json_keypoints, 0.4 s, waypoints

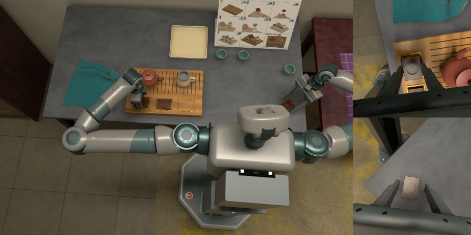R 360 -258 849, -22 34 -91, 85 53 0, 75. L 313 483 865, 0 0 -100, 100 2 0, 53. Base. Camera -226 232 2264, 32 4 -95, 8 -100 -2
{"right": {"points": [386.4, -299.4, 959.1, 320.2, -283.5, 849.4, 400.7, -233.2, 849.2]}, "left": {"points": [313.7, 483.3, 984.6, 349.6, 483.8, 864.5, 276.9, 482.2, 864.8]}, "base": [0.0, 0.0, 0.000]}

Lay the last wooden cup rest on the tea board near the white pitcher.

{"right": {"points": [385.2, -299.5, 936.8, 319.0, -283.5, 827.2, 399.5, -233.2, 827.0]}, "left": {"points": [314.0, 482.4, 975.3, 344.5, 483.1, 855.4, 284.4, 481.2, 855.1]}, "base": [0.1, -0.1, 0.000]}
